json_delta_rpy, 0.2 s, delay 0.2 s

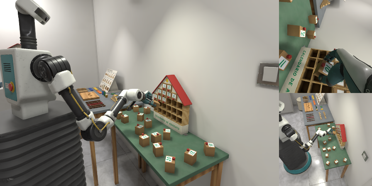R 601 -350 166, 66 -53 -54, 69 71 14, 40, tips 15 19 124, 24 74 125, 6 74 125, -10 42 57, -22 41 51. Base. Camera -318 -856 506, 80 54 -24, 56 -83 -2

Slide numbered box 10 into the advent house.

{"arm": {"position": {"x": -1.3, "y": -22.1, "z": 7.0}, "rotation": {"roll": -5.0, "pitch": -1.8, "yaw": 1.9}, "grip": 0.26}}
